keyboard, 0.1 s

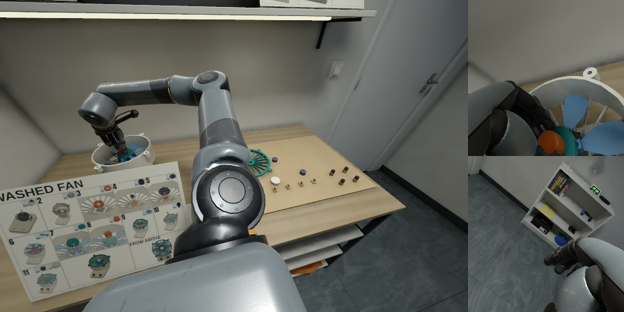R 439 285 -252, 0 100 0, 97 1 25, 96, tips 17 -13 122, 29 106 123, 6 107 125, -18 107 121. L -457 382 514, 2 100 0, 75 -1 -66, 27, tips 17 -23 124, 25 -67 125, 6 -66 125, -13 -40 67. Base. Head 76 40. Camera 552, 0 64 77, 100 0 0

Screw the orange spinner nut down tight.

L> e12 x18 thumb 1 -5 -2 index 0 2 -1 middle 0 2 -1 ring 0 0 -1
